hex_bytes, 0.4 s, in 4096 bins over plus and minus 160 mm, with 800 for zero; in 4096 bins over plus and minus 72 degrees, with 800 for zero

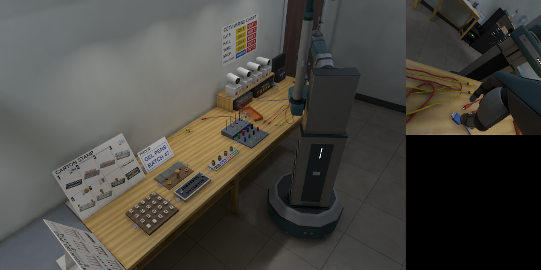R 713 1137 2131, -13 99 -2, 15 0 -99, 17, tips 15 24 124, 16 69 126, 6 44 74. Base. Camera 1243, -4 59 81, 100 6 0

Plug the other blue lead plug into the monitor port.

5D489F8B37E9805769D1C800800800800800800800800800800800800
